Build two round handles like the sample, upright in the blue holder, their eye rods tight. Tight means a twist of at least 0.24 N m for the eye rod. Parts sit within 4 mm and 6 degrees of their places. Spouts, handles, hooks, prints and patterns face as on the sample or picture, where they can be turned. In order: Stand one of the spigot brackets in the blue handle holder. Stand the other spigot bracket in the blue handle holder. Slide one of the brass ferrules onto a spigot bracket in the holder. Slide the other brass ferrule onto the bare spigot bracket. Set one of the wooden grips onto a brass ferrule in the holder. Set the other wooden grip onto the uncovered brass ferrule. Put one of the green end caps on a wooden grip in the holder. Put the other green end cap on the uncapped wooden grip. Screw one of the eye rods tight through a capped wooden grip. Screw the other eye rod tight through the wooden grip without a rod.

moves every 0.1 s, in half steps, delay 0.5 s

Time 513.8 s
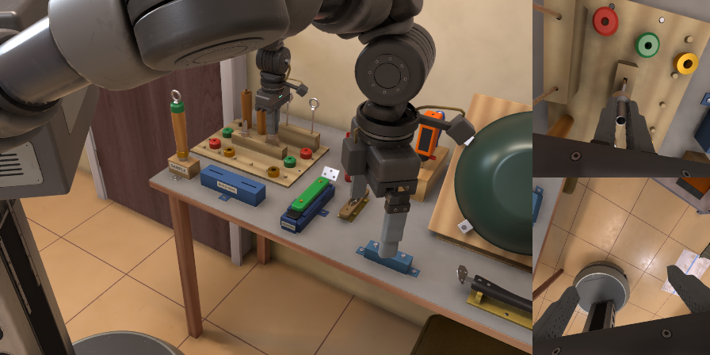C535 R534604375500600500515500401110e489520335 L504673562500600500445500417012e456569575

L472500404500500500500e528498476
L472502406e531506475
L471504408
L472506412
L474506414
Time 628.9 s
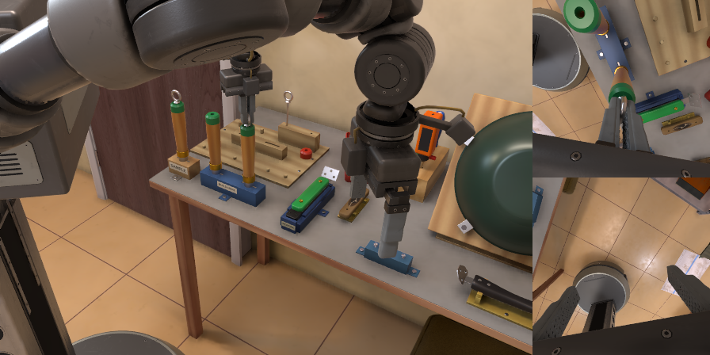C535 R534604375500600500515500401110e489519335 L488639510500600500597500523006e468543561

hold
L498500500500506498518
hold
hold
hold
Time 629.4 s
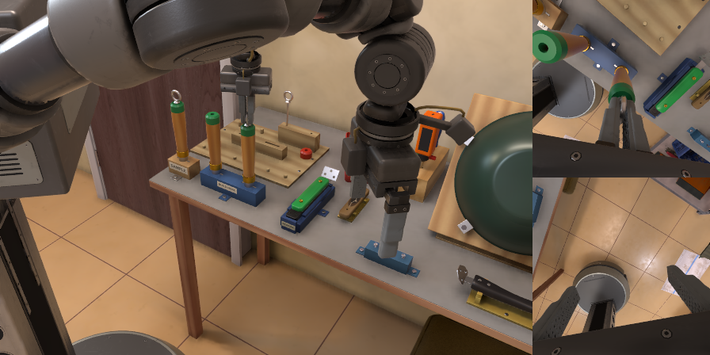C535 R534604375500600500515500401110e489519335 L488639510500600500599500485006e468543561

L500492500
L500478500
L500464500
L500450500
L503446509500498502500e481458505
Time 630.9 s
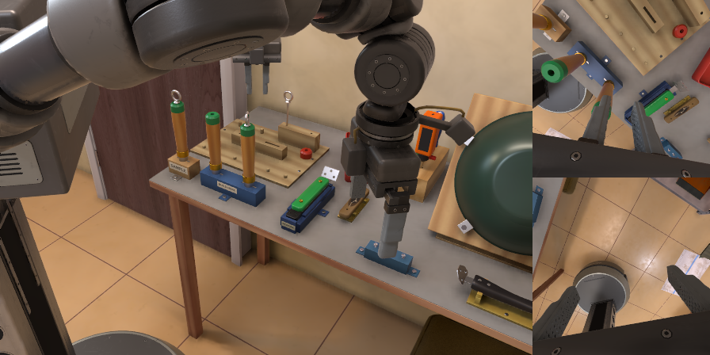C535 R534604375500600500514500401110e489519335 L495628528500600500600500506027e458537569

L535532593500448500500
L535532589502452498500
L536532587502458498500
L532528576502466498500
L526524561500476498500
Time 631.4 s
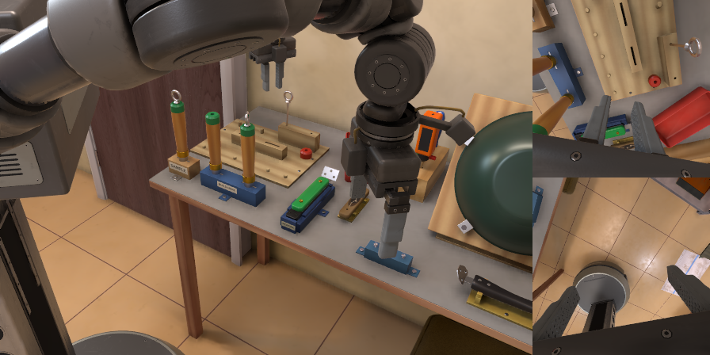C535 R534604375500600500514500401110e489520335 L505638555500600499584501555027e453546576

L519522546500484500500
L511516528502490500500
L506510513
L503504505
hold
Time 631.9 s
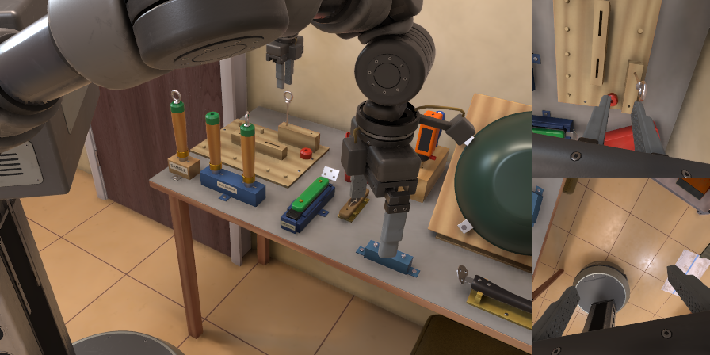C535 R534604375500600500515500401110e489520335 L514646577500600499559500581027e456554575

hold
L500514500
L500528498
L500538498
L502538500
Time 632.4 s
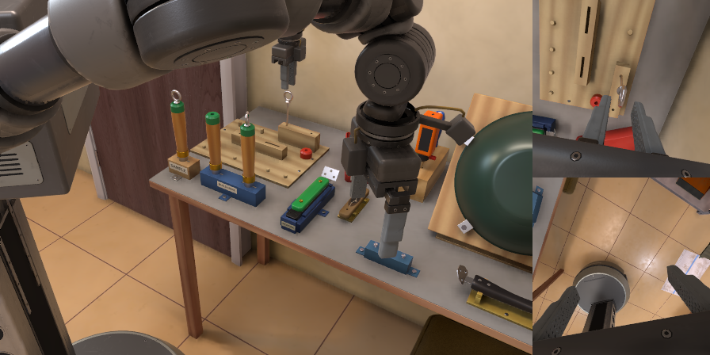C535 R534604375500600500515500401110e489520335 L516648581500600500555500583027e459556573

L500530500
L498520500
L500510500
hold
hold
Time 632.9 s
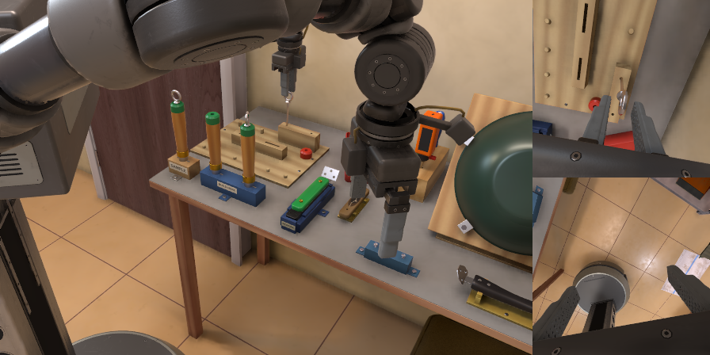C535 R534604375500600500515500401110e489520335 L516656581500600500555500583027e460561572

L498500500500500500473
hold
L500498500
hold
hold
hold
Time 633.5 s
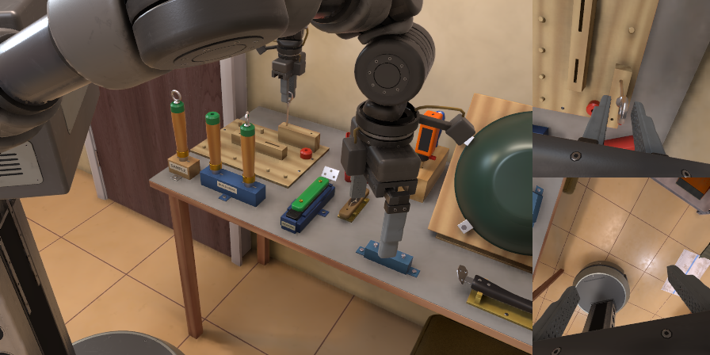C535 R534604375500600500515500401110e489520335 L516658581500600500555500583027e460563572

hold
hold
L500484500
L500464500
L500438500
L498418498
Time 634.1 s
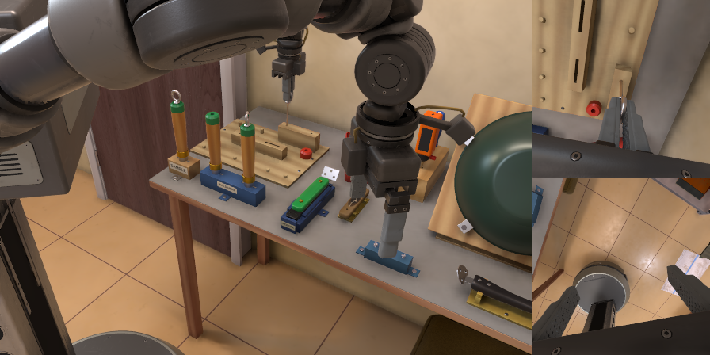C535 R534604375500600500515500401110e489520335 L516658581500600500555500583006e460563572

L495402493500498500500
L486396487500496500500
L474398473500496500500e465434514
L464406459500496500500e460424511
L449424445500494502500e453432514
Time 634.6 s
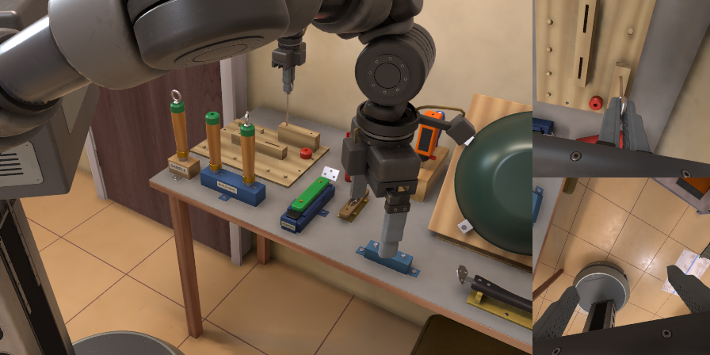C535 R534604375500600500514500401110e489520335 L516649581500600500555500583006e459558573

L439442431498494502500e451446516
L432456423498494502500e451456516
L426466420498494502500e457466513
L426472420500494502500e462464506
L429472419500494502500e469464501
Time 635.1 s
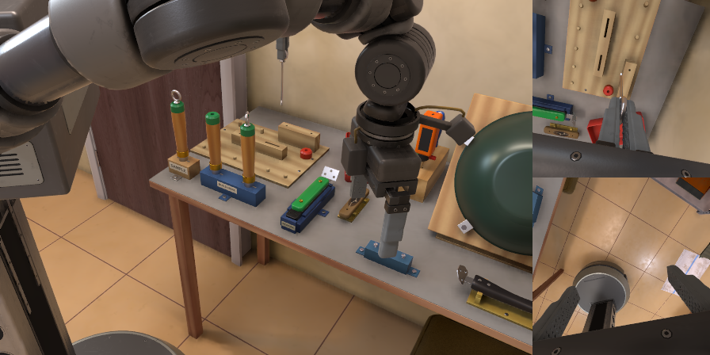C535 R534604375500600500515500401110e489520335 L510623574501600501553499585006e451541576

L427472416498492502500e476472500
L427472416498492502500
L429474419498494502500
L432476423498496502500
L440480433
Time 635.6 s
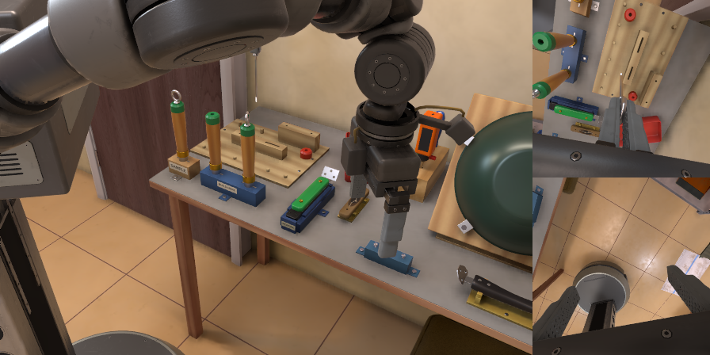C535 R534604375500600500514500401110e489520335 L489611552501600501547499588006e437527580

L451486443500498502500
L466494460
L480500476498498502500
L490502488e499492496
Le499492496
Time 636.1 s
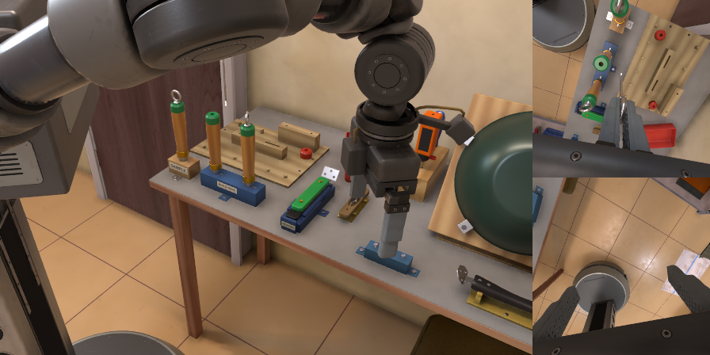C535 R534604375500600500515500401110e489520335 L472605533501600500543499590006e434522579

hold
L500498498
L500500498
L504506499
L504516499
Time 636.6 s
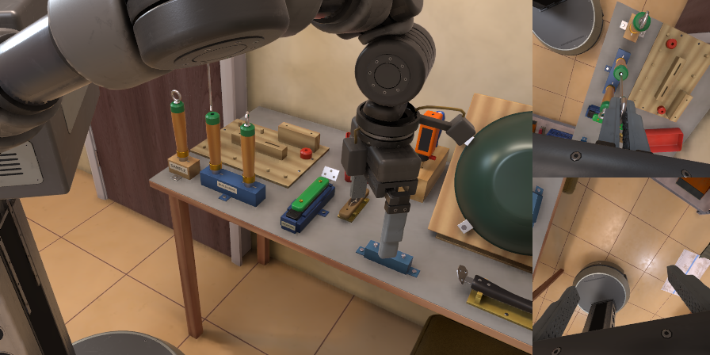C535 R534604375500600500515500401110e489519335 L466604525500600500542500591006e434518576

L504520499
L502524498
L500536500
L498550500
L498562500
L498570502
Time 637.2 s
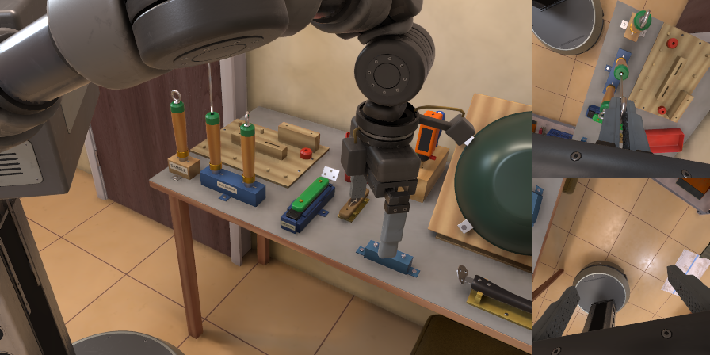C535 R534604375500600500515500401110e489519335 L466605525500600500542500591006e436519576

L498570502
L500568500e529542497
L500560500
L500548500
L498534500
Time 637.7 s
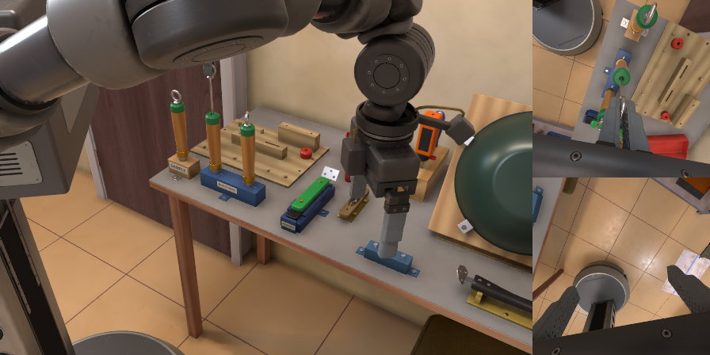C535 R534604375500600500514500401110e489519335 L466617525500600500542500591006e442526577

L498522500
L500516500
L500512500
hold
hold
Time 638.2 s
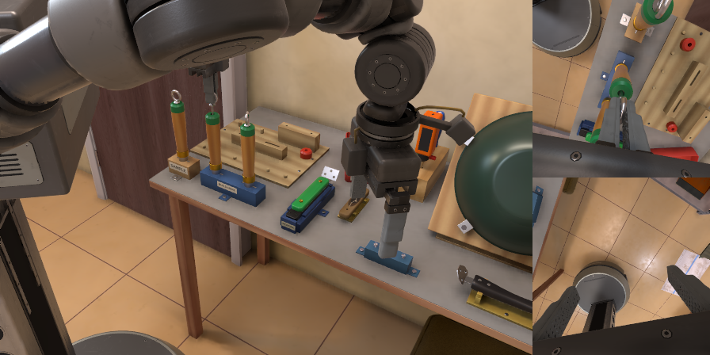C535 R534604375500600500514500401110e489520335 L466635525500600500542500591006e449539577

hold
L500502500500546500500
L500502498500592500500
L500502498500612500500e502502498
L500502500500612500500
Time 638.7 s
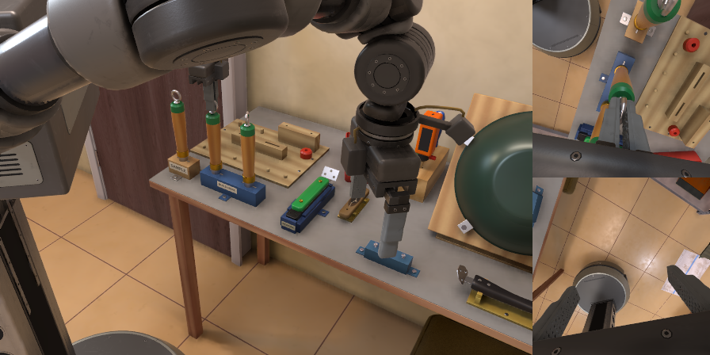C535 R534604375500600500515500401110e489520335 L466638525500600500542500591006e450541577

L498502500500614500500
L498502500500612500500e502506498
L498502500500614500500
L498502500500614500500
L498502500500612498500e500504500
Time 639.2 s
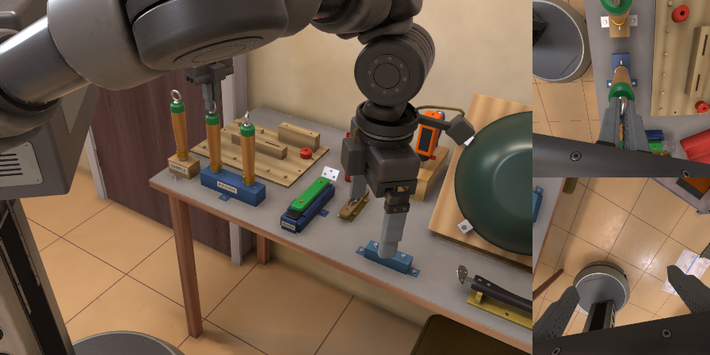C535 R534604375500600500515500401110e489520335 L466638525500600500582500557006e451541577

L500502502500612498500
L500502502500614500500
L500502502500614500500e497506506
L500502502500614498500
L500502502500612498500
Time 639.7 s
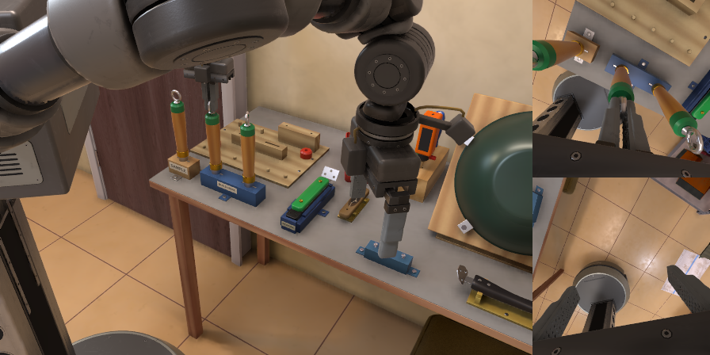C535 R534604375500600500515500401110e489520335 L466638525500600500586500449006e451542577

L502502502500614500500e500504500
L502502502500612500500
L502502500500612498500
L500502500498612498500e495504503
L502502502498612500500
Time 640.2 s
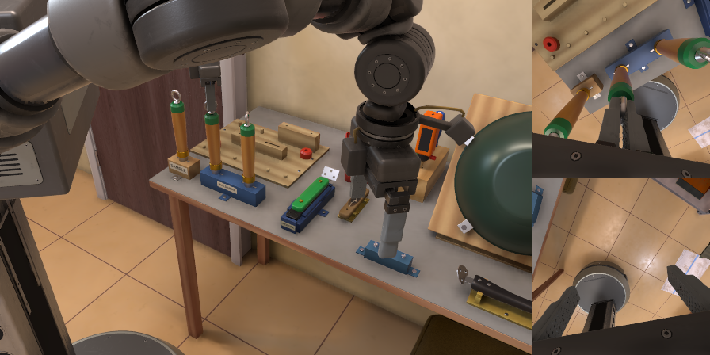C535 R534604375500600500514500401110e489520335 L465638525500600500510500401006e450544578

L502502500498614500500
L502502500500614500500
L502502500500612500500e500502502
L502502500498610500500
L500502500498614500500
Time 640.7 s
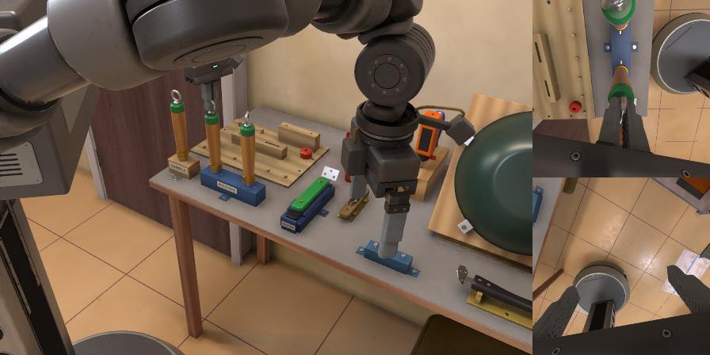C535 R534604375500600500515500401110e489520335 L466638525500600500414500449006e450545578

L500502498500612500500e502504502
L500500498500604500500
L500500500500566500500
L500500500500524500500
L500500500500504500500
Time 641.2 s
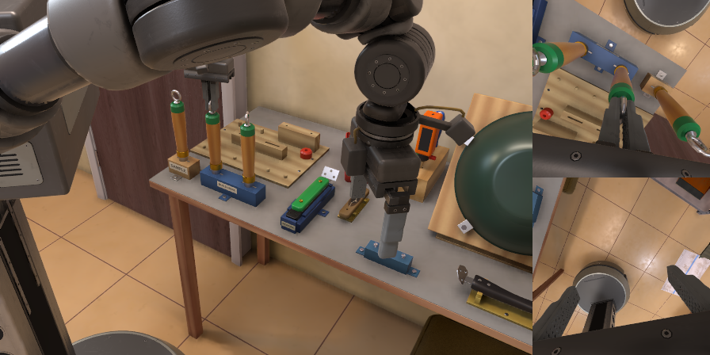C535 R534604375500600500515500401110e489520335 L466638526500600500413500549006e450547579

hold
hold
L500500500500500500537
hold
hold
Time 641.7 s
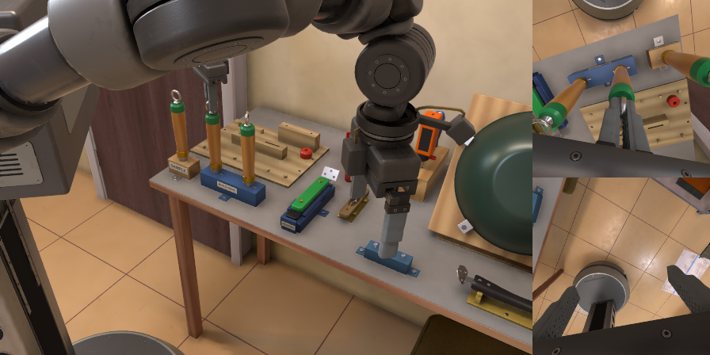C535 R534604375500600500515500401110e489520335 L466638525500600500456500590006e450547579

hold
hold
hold
L500500500500492500500
L500500500500454500500
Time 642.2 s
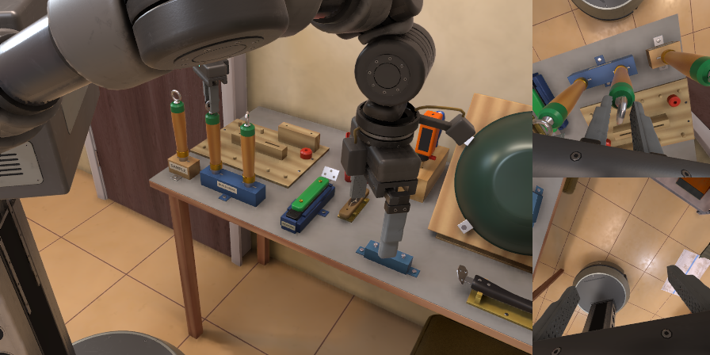C535 R534604375500600500514500401110e489520335 L466638525500600500456500590031e450547579

L500500500500414500500e500494500
L500500500500394500500
L500500500500390500500e500492500
L498500500500390500500
L500500500500390500500
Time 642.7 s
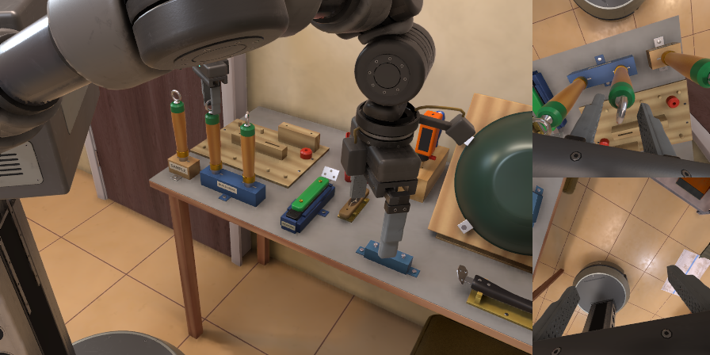C535 R534604375500600500514500401110e489520335 L466638525500600500450500587043e450547579

L500500500498392500500e498496498
L500500500500390500500
L500500500500390500500
L498500500500388500500e501496496
L498500500500390500500
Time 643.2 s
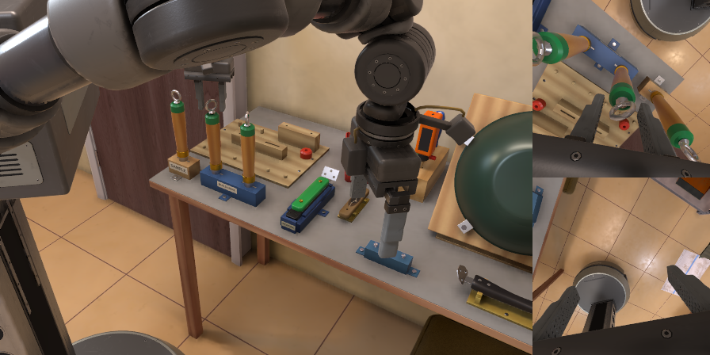C535 R534604375500600500514500401110e489520335 L466638525500600500400500497043e450546578

L500498500500392498500
L500498500500390498500e500494498
L500500500500390500500
L500500498500390500500
L498500498500390500500e502494498
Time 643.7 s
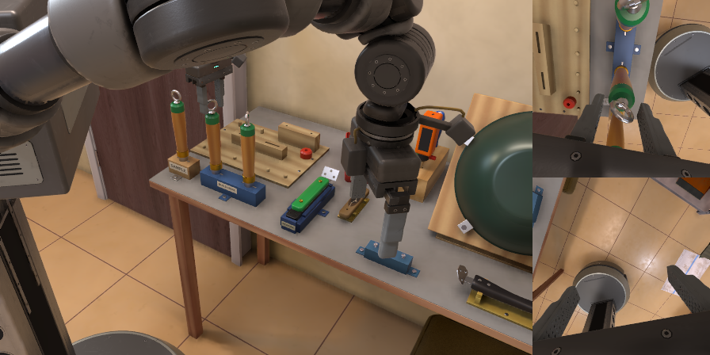C535 R534604375500600500514500401110e489520335 L466638525500600500451500413043e450545578

L498500500500388500500
L500500500500388500500
L500500500500390500500e503492496
L500500500498392500500
L500500500500392500500
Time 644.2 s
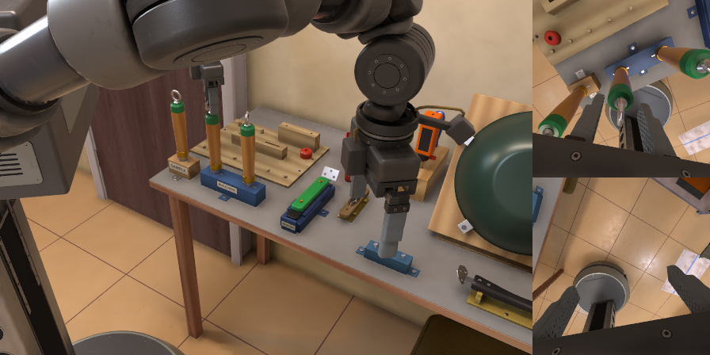C535 R534604375500600500514500401110e489520335 L466638525501600500549500413043e450544578

L498500500500390500500e500494500
L500500500500388500500
L500498500500390500500
L498498500500390500500e500492500
L498500500498390500500
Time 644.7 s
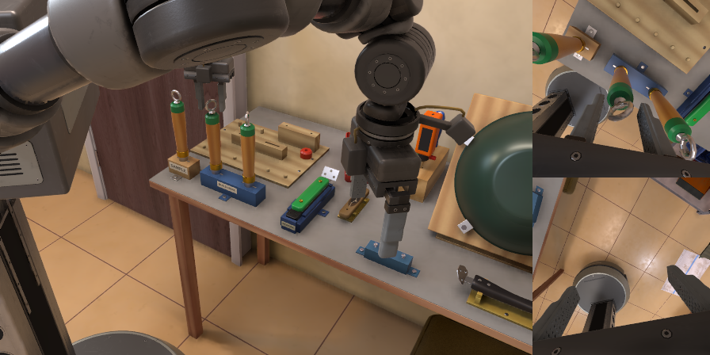C535 R534604375500600500515500401110e489520335 L466638525500600500600500497043e450543577

L500500500498390500500
L500500500500396500500e503492496
L500500500500436500500
hold
hold
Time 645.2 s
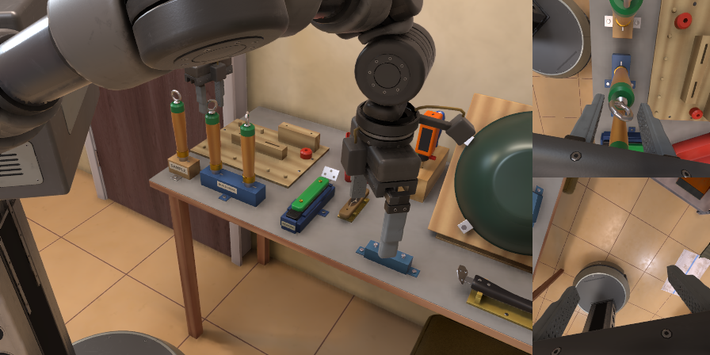C535 R534604375500600500515500401110e489520335 L466638525500600500554500584043e450541577

L500500500500500500460
L500500500500500500460
L500500500500500500460
L498500500500500500470
hold
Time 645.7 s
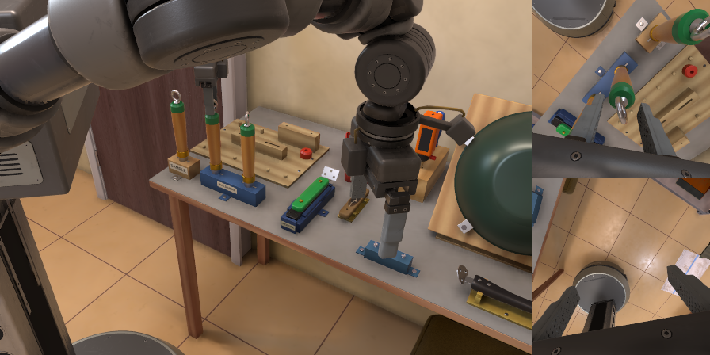C535 R534604375500600500515500401110e489520335 L466638525501600500507500600043e450540576

hold
L500500500500508502500
L500500500500546502500
L500500500500586500500
L500500500500606500500e500502500
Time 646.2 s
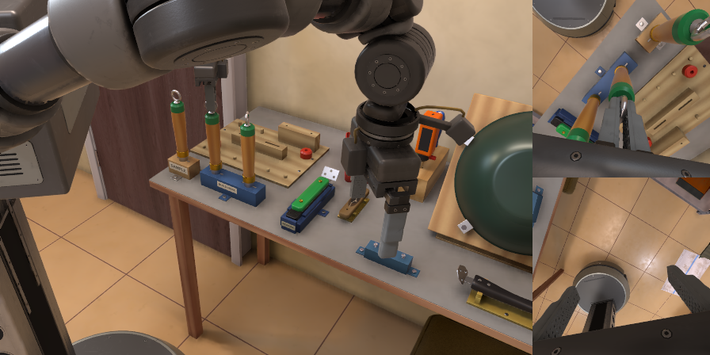C535 R534604375500600500514500401110e489520335 L466638525501600500507500600006e450540576

L500500500500610500500
L500500500500610500500
L500500500500610500500e500502502
L500500500500610498500
L500500500500612498500
